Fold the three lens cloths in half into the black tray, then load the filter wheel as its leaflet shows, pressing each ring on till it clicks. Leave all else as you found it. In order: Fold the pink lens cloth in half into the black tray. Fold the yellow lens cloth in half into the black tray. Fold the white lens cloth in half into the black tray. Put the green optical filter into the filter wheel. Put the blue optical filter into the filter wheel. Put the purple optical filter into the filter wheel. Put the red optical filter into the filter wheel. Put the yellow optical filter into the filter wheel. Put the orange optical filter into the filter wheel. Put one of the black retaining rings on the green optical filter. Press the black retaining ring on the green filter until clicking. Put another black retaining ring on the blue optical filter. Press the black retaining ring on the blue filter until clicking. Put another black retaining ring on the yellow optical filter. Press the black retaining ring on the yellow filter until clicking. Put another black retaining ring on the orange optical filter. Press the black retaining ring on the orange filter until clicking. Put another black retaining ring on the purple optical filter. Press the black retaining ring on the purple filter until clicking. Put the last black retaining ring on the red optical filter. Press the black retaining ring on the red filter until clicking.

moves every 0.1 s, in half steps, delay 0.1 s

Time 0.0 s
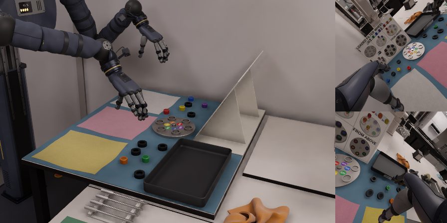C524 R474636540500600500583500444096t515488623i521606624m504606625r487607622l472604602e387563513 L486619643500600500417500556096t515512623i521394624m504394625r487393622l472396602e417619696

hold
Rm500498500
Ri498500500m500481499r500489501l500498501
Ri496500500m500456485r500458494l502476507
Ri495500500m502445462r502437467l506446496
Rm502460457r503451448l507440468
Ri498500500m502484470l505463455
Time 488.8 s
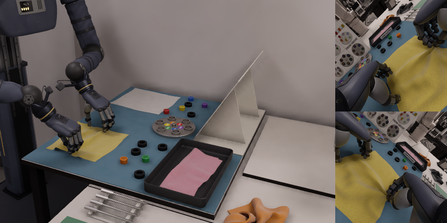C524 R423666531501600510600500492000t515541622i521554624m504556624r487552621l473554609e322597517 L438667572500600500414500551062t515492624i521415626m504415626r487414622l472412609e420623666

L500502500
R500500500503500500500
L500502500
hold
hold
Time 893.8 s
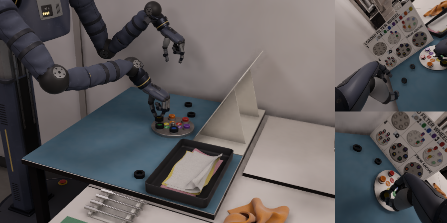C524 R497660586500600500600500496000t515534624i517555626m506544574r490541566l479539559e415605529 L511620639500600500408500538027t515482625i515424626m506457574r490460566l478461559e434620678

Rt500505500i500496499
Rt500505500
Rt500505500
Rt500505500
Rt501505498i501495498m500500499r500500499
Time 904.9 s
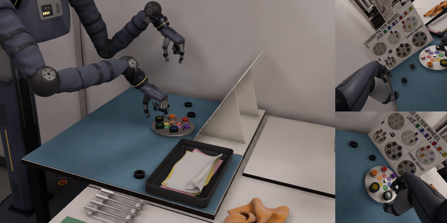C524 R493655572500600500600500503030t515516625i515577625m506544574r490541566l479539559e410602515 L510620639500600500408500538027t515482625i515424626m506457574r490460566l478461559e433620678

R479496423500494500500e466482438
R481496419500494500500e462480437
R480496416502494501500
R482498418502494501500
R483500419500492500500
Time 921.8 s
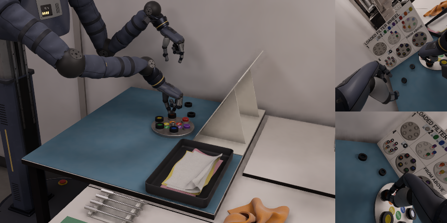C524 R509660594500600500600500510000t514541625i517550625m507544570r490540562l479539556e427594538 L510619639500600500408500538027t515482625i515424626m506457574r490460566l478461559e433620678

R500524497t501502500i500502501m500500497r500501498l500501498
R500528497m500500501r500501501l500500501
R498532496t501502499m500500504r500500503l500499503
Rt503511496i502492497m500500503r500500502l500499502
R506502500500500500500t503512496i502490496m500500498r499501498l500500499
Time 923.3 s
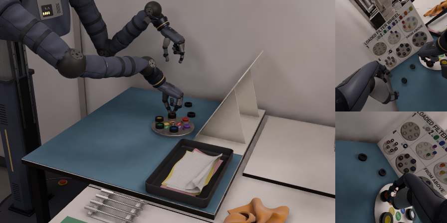C524 R509660595500600500599500510010t514528624i518564627m507543570r490541561l479540555e427595537 L511620639500600500408500538027t515482625i515424626m506457574r490460566l478461559e433620678

hold
Rt500498500i498502499
Rt501500500
Rt501501500
hold
Rt500501501i500499500
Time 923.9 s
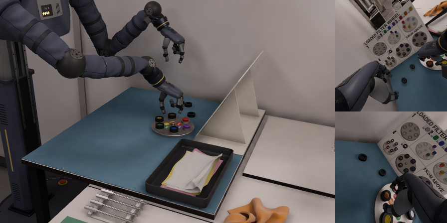C524 R509660594500600500599500510030t515516625i515577626m506543574r490540566l479539559e427595537 L511620639500600500408500538027t515482625i515424626m506457574r490460566l478461559e433620678

hold
Rt500501501i499499500
Rt500501500
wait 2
R500504500
R500510500
R500516500
R500518500
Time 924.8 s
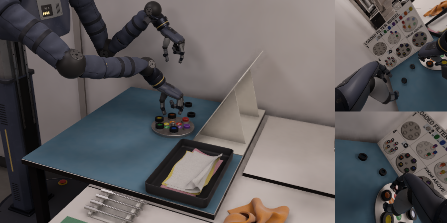C524 R509662594500600500599500510029t515517624i515577626m506543574r490540566l479539559e427595538 L511620639500600500408500538027t515482625i515424626m506457574r490460566l478461559e433620678

R500514500
R500510500
R500506500
hold
hold
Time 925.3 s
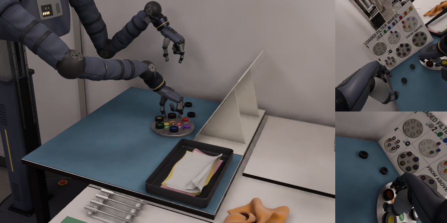C524 R510664594500600500599500510029t515517624i515577626m506543574r490540566l479539559e427596539 L511620639500600500408500538027t515482625i515424626m506457574r490460566l478461559e433620678

Rt500504500i500495500
Rt500505500
Ri500494500
Rt500504500i500494500
Rt500504500i500494500
Rt500504500i500494500
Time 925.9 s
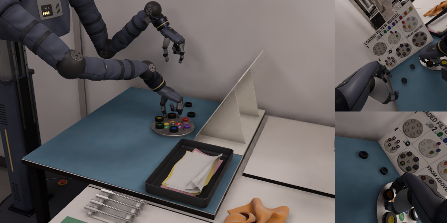C524 R510664594500600500599500510018t515523625i515569626m506543574r490540566l479539559e427596539 L511620639500600500408500538027t515482625i515424626m506457574r490460566l478461559e433620678

Rt500504500i500499500
Rt500502500i500495499
Rt500506499i501491498m500500498r500500498l500500499
Rt500507498m500500497r500500497l501500497
Rt500508498i501489498m500500497
Ri501490498m500500497r500500497l501500497
Rm500500497r500500497
Rm500500497l500500498
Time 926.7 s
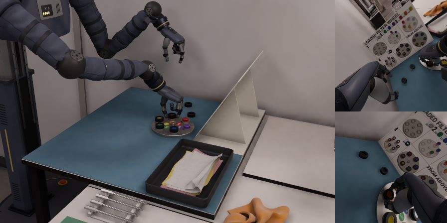C524 R510664594500600500599500510017t515524624i515568626m506543570r491540562l479539556e427596539 L511620639500600500408500538027t515482625i515424626m506457574r490460566l478461559e433620678

Rm500500497r500500497l500501498
hold
Rt501508499m500500497r499501498l500501499
hold
hold
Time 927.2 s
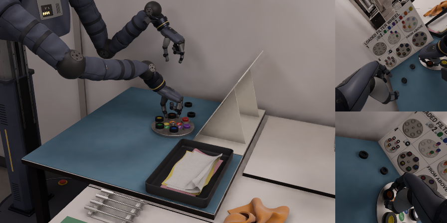C524 R510664594500600500599500510017t515524625i515568626m506543565r490541558l479540553e427596539 L511620639500600500408500538027t515482625i515424626m506457574r490460566l478461559e433620678

Rm500501499r500502499l500501499
hold
hold
R498498499
hold
R500496500
R499494502
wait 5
R500498500
hold
hold
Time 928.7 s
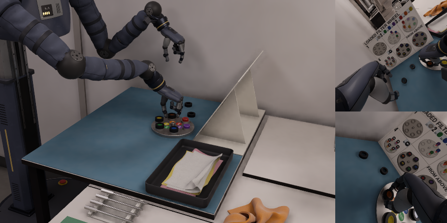C524 R510664594500600500599500510017t515524625i515568626m506544564r490542557l478541552e427596539 L511620639500600500408500538027t515482625i515424626m506457574r490460566l478461559e433620678

hold
Rt500505499i500494499
R497498500t500501500i500499500
Rt500499500i500501500
Rt500497500i500502500
Rt500496500i500503500
Rt500494500i500506500m500500502r500499501l500499501
Ri500507499m500499505r500500503l500500503
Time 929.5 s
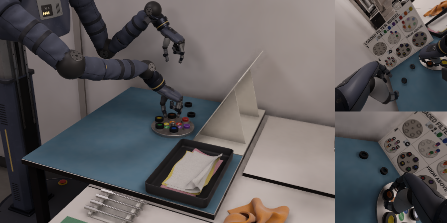C524 R509664595500600500599500510023t515520625i515572626m506544564r490542557l478541552e427596539 L510620639500600500408500538027t515482625i515424626m506457574r490460566l478461559e433620678

Ri500504499m500500506r500500504l500498505
Rm500500506r500499503l500499503
Rm500500505r500499502
Rr500500502l501500502
Rr500500502
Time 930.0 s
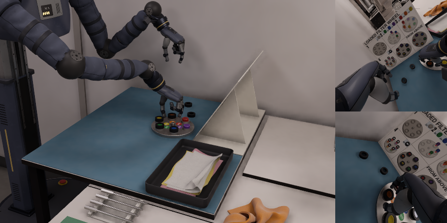C524 R509664594500600500599500510029t515517625i515577625m506544573r490541562l478540557e427596539 L510620639500600500408500538027t515482625i515424626m506457574r490460566l478461559e433620678

Rm500500501r500500502
Rr500500502l500500501
R500496500r500500502
R500482500r500499501l500500501
R501472498r500499501
R501470498e509484487
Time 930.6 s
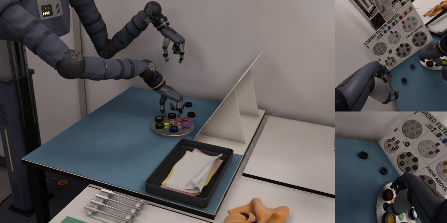C524 R509661594500600500599500510029t515517625i515577625m506544574r490540566l478539559e427595538 L511620639500600500408500538027t515482625i515424626m506457574r490460566l478461559e433620678

R495472496500502500500e507484483
R485476492500504500500e501492474
R473478485500504500500
R464478474500504500500
R461480463500506500500
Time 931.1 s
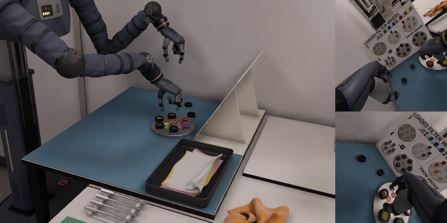C524 R506655592500600500600500508029t515517625i515577625m506544574r490540566l479539559e426594529 L511620639500600500408500538027t515482625i515424626m506457574r490460566l478461559e434620678

R460482454499508502500
R461482447499508502500
R461484442500510500500
R456484435502510501500e465494437
R453484429500510503500e460490433
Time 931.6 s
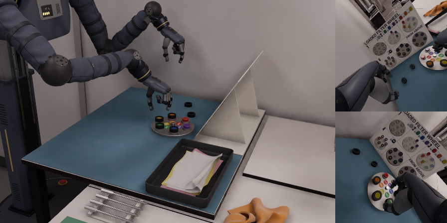C524 R495650579501600500600499500029t515517625i515577625m506544574r490540566l479539559e417594514 L511620639500600500408500538027t515482625i515424626m506457574r490460566l478461559e434620678

R450484424499512502500e453490435
R447486421500512500500e446492434
R448486420500512500500e442490436
R448488417499514502500e439488439
R449488418499512502500e438482443
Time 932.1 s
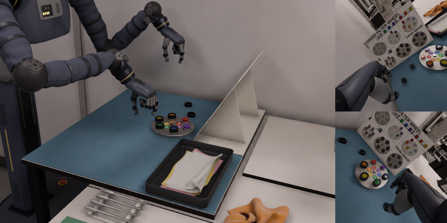C524 R481646558500600500599499489029t515517625i515577625m506544574r490540566l479539559e403592496 L510620639500600500408500538027t515482625i515424626m506457574r490460566l478461559e433620678

R451490422502512501500e437480447
R453490427502510501500e437478450
R456492429500510500500e439476457
R459492432500510500500
R463492436499508502500
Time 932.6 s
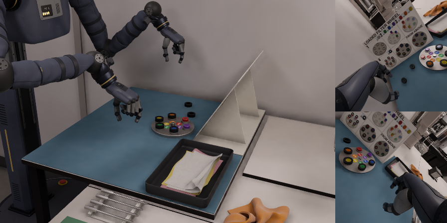C524 R469643538501600500598500478029t515517625i515577625m506544574r490540566l479539559e386585484 L511619639500600500408500538027t515482625i515424626m506457574r490460566l478461559e433620678

R465494443499508502500
R470496450500508500500
R473496455500506500500
R477496459500504500500
R481498464500504500500
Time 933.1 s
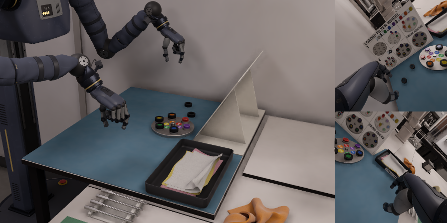C524 R460641523500600500596500472029t515517625i515577625m506544574r490540566l479539559e374580478 L510620639500600500408500538027t515482625i515424626m506457574r490460566l478461559e433620678

R482500469500504500500
R484498473500504500500
R486498477500504500500
R489498482
R495500490
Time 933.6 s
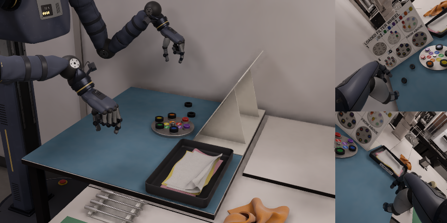C524 R456641516500600500595500469029t515517625i515577625m506544574r490540566l479539559e368577476 L510620639500600500408500538027t515482625i515424626m506457574r490460566l478461559e433620678

R498500496
hold
hold
L500502500
L508508494
L520524483499498502500
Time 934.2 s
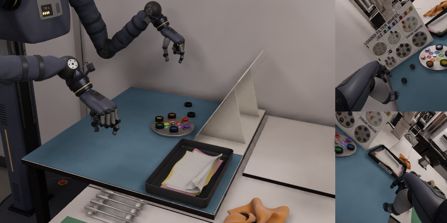C524 R456641515500600500595500469029t515517625i515577625m506544574r490540566l479539559e367576476 L511620639500600500408500538027t515482625i515424626m506457574r490460566l478461559e433620678

L535544469
L547562456497496500500
L553578443
L550590434500500500500
L542594428504502498500
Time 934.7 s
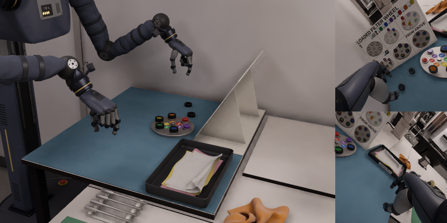C524 R456641515500600500595500469029t515517625i515577625m506544574r490540566l479539559e367577476 L522635628499600498407499536027t515482625i515424626m506457574r490460566l478461559e436621669

L535590427505504497500
L525582432507506495500
L516568442505506494500
L509550457505504494500
L504526474504504495500
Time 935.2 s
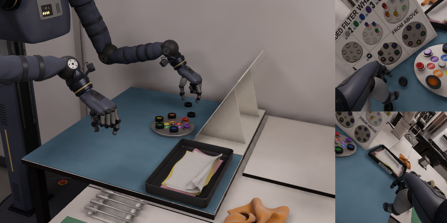C524 R456641515500600500595500469029t515517625i515577625m506544574r490540566l479539559e367577476 L529657611501600504408499540027t515482625i515424626m506457574r490460566l478461559e439621658

L502510489
hold
hold
hold
L500504500t500503500i500498500e504500511
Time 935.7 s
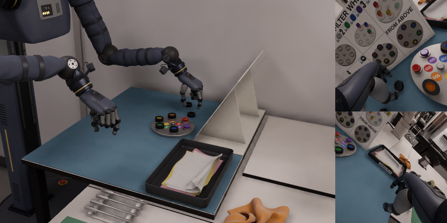C524 R456641515500600500595500469029t515517625i515577625m506544574r490540566l479539559e367577476 L529659608502600505409500542027t515482625i515424626m506457574r490460566l478461559e439621657

Re505494497 L500508500e507498517
L500514500t500502500e507498517
L500518500e504496514
L499522502e501498508
L498524499e497500503
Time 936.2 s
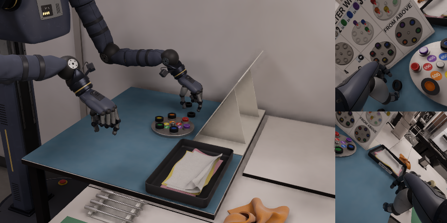C524 R456641515500600500595500469029t515517625i515577625m506544574r490540566l479539559e368576475 L530663609502600505409500542030t515485625i515422626m506457574r490460566l478461559e440621660

L498524499
L500520500
L500516500
L498512499
hold
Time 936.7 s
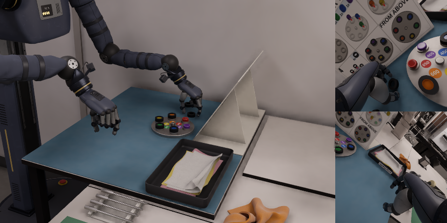C524 R456641515500600500595500469029t515517625i515577625m506544574r490540566l479539559e368576475 L529668608502600505409500542030t515485625i515422626m506457574r490460566l478461559e440621660

hold
hold
Lt500494500i500506500
hold
Li500506500
Lt500495500i500506500
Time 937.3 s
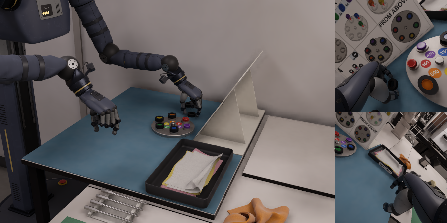C524 R456641515500600500595500469029t515517625i515577625m506544574r490540566l479539559e368576475 L529668608502600505409500542022t515479625i515428626m506457574r490460566l478461559e440621660

Lt500496500i500506500
Lt500496500i500506500
Lt500498500
Lt500496499i500505499r500500499
Lt501492498i501508498m500500497r500500497l501499498
hold
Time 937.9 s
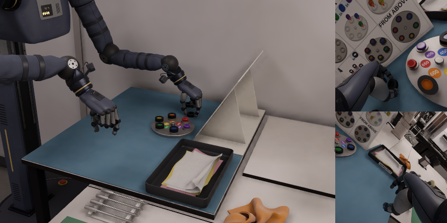C524 R456641515500600500595500469029t515517625i515577625m506544574r490540566l479539559e368576475 L529668608502600505409500542017t515476625i515433626m506457574r490460566l478461559e440621660

Lt501490498i501509498m500500497r500500497l501500497
Lm500500497r500500497l500500498
Lm500500497l500500498
Li501510497m500500497r500500497l500500498
Lm500500497l501499498
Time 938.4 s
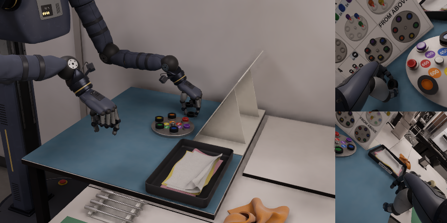C524 R456641515500600500595500469029t515517625i515577625m506544574r490540566l479539559e368576475 L529668608502600505409500542016t515475624i515433626m506456568r490460561l479461555e440621660

Lt500490498m500500497r500499497l501499498
Lm500500497l500499498
Lt500489498m500500497r500499498l500500498
Lm500499498r500499498l500499498
hold
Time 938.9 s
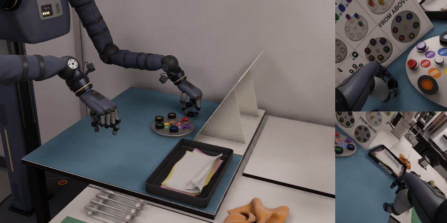C524 R456641515500600500595500469029t515517625i515577625m506544574r490540566l479539559e368576475 L529668608502600505409500542016t515475624i515433625m506456563r490458557l479459552e440621660

Li502511498m500499499r499499499l500499499
Lr499499499
hold
L500494500t501489498
L500486500
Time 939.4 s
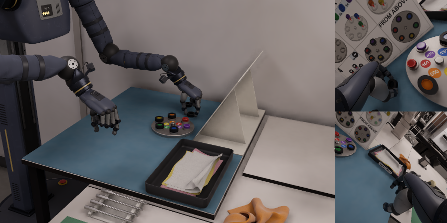C524 R456641515500600500595500469029t515517625i515577625m506544574r490540566l479539559e368576475 L529668608502600505409500542016t515475625i516433626m506455563r490457556l478458551e440621660

L501476498
L500470497
L498466490500502500500
L494464479500506500500
L493466462500510500500
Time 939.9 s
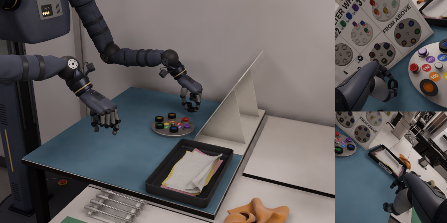C524 R456641515500600500595500469029t515517625i515577625m506544574r490540566l479539559e368576475 L529660606502600505410500543016t515475625i516433626m506455563r490457556l478458551e441620660

L491470444500512500500e523490486
L488478431500514500500e530486487
L487490427500518500500e529486483
L485498426499520502500e532484485
L487498427499522502500e530484481
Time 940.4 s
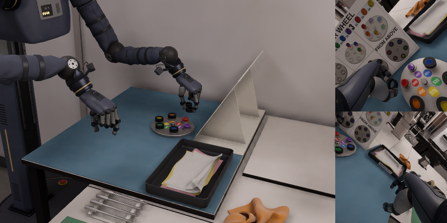C524 R456641515500600500595500469029t515517625i515577625m506544574r490540566l479539559e368576475 L525655586503600505418500558016t515475625i516433626m506455563r490457556l478458551e448617656

L490498435500518500500e525486477
L489500440498514499500e523484480
L491506452500508500500e523484489
L493512465500504500500e522484493
L496518475e514490493
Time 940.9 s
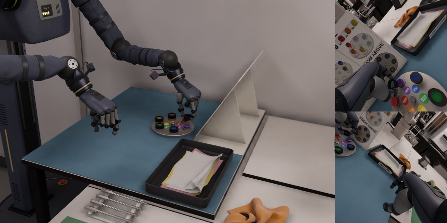C524 R456641515500600500595500469029t515517625i515577625m506544574r490540566l479539559e368576475 L523657573504600505424500565016t515475625i516433626m506455563r490457556l478458551e454613651

L498518485e504496493
L498514490
L498506496
hold
hold
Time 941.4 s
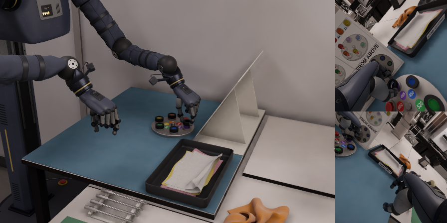C524 R456641515500600500595500469029t515517625i515577625m506544574r490540566l479539559e368576475 L523659571504600504424500565016t515475625i516433626m506455563r490457556l478458551e455612650

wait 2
L499502502
L499506502
L500508503
L499508502t502489498i501511497
L499508502
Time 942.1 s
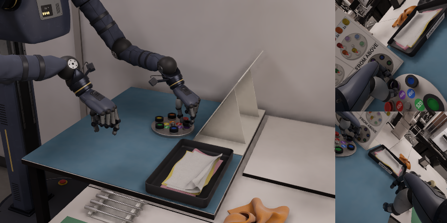C524 R456641515500600500595500469029t515517625i515577625m506544574r490540566l479539559e368576475 L523661572504600504424500565016t515475625i515433626m506455563r490457556l478458551e454613650

L500508500
L500506500
L500504500
L500504500
L500504500
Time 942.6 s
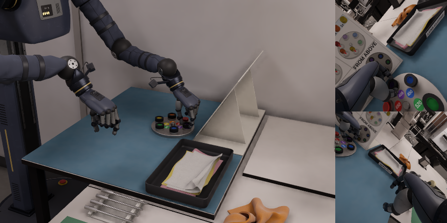C524 R456641515500600500595500469029t515517625i515577625m506544574r490540566l479539559e368576475 L523663572504600504424500565016t516475625i515434626m506455562r490457556l478458551e454613649

L500504500
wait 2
Lt500491498i501508498
Lt500497499i500503499
Lt500501500i500499500
Lt500502500i500498500
Lt500503500i500497500
Lt500504500i500496500
Lt500505500i500493500m500501505r500500503l500502504
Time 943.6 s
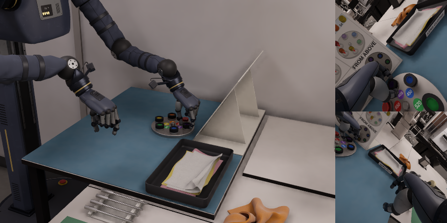C524 R456641515500600500595500469029t515517625i515577625m506544574r490540566l479539559e368576475 L523663572503600504424500565021t516478625i515430626m506455562r490457556l478458551e454613649

Lt500503500i500495500m500501506r500501504l500501503
Lm500500506r500502507l501502506
Lm500500506r500501504l501501504
Lm500500505r500499503l500500503
Lm500500504r500500502l500500502
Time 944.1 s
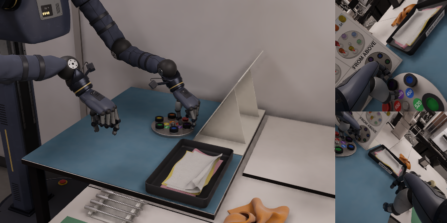C524 R456641515500600500595500469029t515517625i515577625m506544574r490540566l479539559e368576475 L523663572504600504424500565027t515482625i515425626m506456571r490459563l479461557e454613649

L500498500r500500502
L500496500m500500501
L500492500r500501501l501500501
L500488500r500501501
L500484500
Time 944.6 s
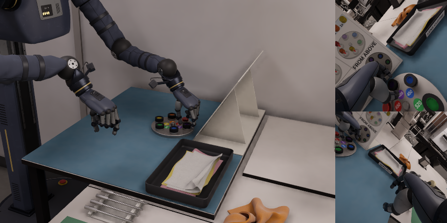C524 R456641515500600500595500469029t515517625i515577625m506544574r490540566l479539559e368576475 L523662572503600504424500565027t515482625i515424626m506456574r490459565l479461559e454613650

L500486500r500500501
L500490500
L499494502
hold
L500500500
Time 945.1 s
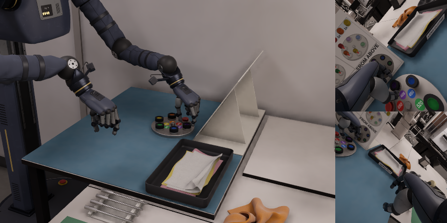C524 R456641515500600500595500469029t515517625i515577625m506544574r490540566l479539559e368576475 L523659572504600504424500565027t515482625i515424626m506456574r490460566l479461560e455613650

hold
L500500500t499495500i500505500
L500500503i500506500
L502500507t500494500i500506500
Lt500495500i500506500
Lt500495500i500506500
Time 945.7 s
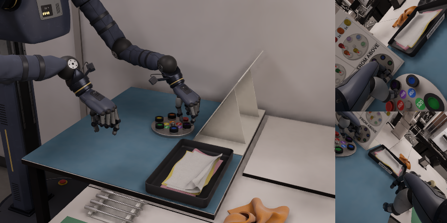C524 R456641515500600500595500469029t515517625i515577625m506544574r490540566l479539559e368576475 L523659573504600504424500565017t515476625i515431626m506456574r490460566l479461560e455613650

Lt500495500i500507500
Lt500495500i500507500
Lt500495500i501507500
Lt500495500i501507500
Lt500495500i501507500
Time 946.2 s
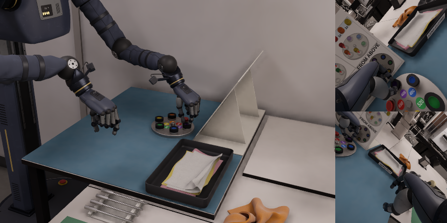C524 R456641515500600500595500469029t515517625i515577625m506544574r490540566l479539559e368576475 L523659573504600504424500565005t515469625i516441626m506456574r490460566l479461560e455613650

Lt500494500i501507500
Lt500494500i501506499
Lt500494500
Lt500494500
Lt500494498i500504499
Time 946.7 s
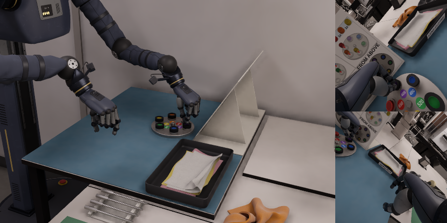C524 R456641515500600500595500469029t515517625i515577625m506544574r490540566l479539559e368576475 L523659573504600504424500565000t515462625i517449625m506456574r490460566l479461560e455613650

Li500503499m500500499r500500498l500500499
Li500504499m500500498l500500498
L500502500t501495498i501505498m500500497r500500497l500500497
L500506500m500500497r500500497
L500508500t500496499i500502499m500500497r500499498l500499498
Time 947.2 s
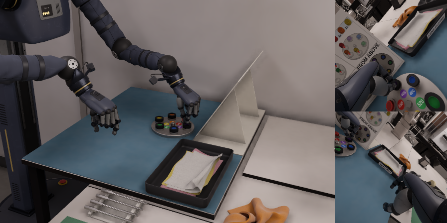C524 R456641515500600500595500469029t515517625i515577625m506544574r490540566l479539559e368576475 L523660573504600504424500565000t515461625i517451625m506456571r490460563l479461557e455613650

L499510502t500496499i500499500m500500499r500499500l501500500
L499512502m500500501r500500501
L499516502t500494499i501500500m500500503r500500502l500500502
L500520503t501493498i501502499m500500502l500500501
L500524503i500502499
